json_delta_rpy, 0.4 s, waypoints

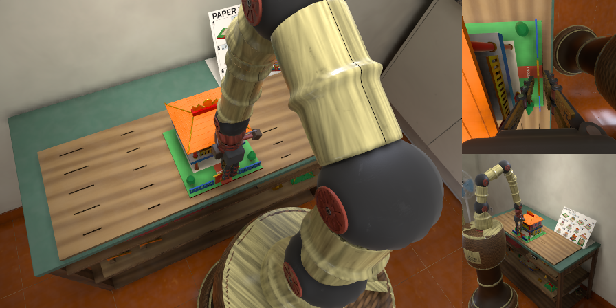R 363 -169 98, -1 0 -100, -91 41 1, 22. Base. Camera 120 173 984, 27 -39 -88, -76 -65 6

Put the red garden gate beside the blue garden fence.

{"arm": {"position": {"x": -25.1, "y": 11.2, "z": 53.9}, "grip": 0.45}, "base": {"forward": 0.2, "left": 0.1, "turn_left": 0.0}}
